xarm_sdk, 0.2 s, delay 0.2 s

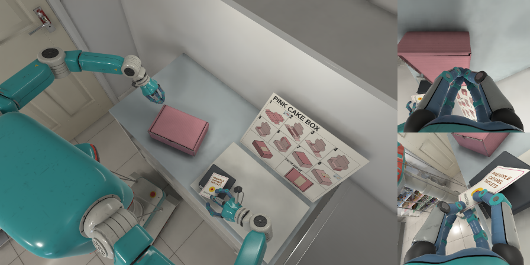R 258 -445 988, 8 84 -54, 0 -54 -84, 0, tips 0 -5 122, 29 0 123, 0 5 122, -28 0 123. L 516 -8 978, 6 -48 -88, 63 70 -33, 0, tips 0 5 124, 6 0 125, 0 -6 123, -7 0 124. Base. Camera 115 -464 1886, 36 22 -91, 53 -85 0
right.set_servo_cartesian([258.1, -445.0, 987.8, -122.8, -2.3, -3.9])
right.set_gripper_position(0)
right.move_thumb(0.0, -5.5, 122.0)
right.move_index(28.9, 0.0, 123.2)
right.move_middle(0.0, 5.2, 121.8)
right.move_ring(-28.5, 0.0, 123.5)
left.set_servo_cartesian([516.4, -8.4, 977.6, -159.1, 20.1, 145.6])
left.set_gripper_position(0)
left.move_thumb(0.0, 4.5, 124.1)
left.move_index(6.4, 0.0, 124.9)
left.move_middle(0.0, -5.7, 123.2)
left.move_ring(-6.8, 0.0, 123.7)
base.move(0.0, 0.0, 0.0)

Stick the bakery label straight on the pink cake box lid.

right.set_servo_cartesian([293.4, -392.1, 1019.1, -122.6, -2.6, -1.1])
right.set_gripper_position(2)
right.move_thumb(0.0, 0.8, 119.9)
right.move_index(28.6, 0.0, 123.5)
right.move_middle(0.0, -1.8, 117.5)
right.move_ring(-28.8, 0.0, 123.6)
left.set_servo_cartesian([516.7, -8.3, 977.9, -159.1, 20.1, 145.6])
left.move_thumb(0.0, -11.5, 114.3)
left.move_index(-18.1, 0.0, 107.9)
left.move_middle(0.0, 14.1, 109.8)
left.move_ring(14.2, 0.0, 109.4)
base.move(-0.1, -0.1, 0.0)
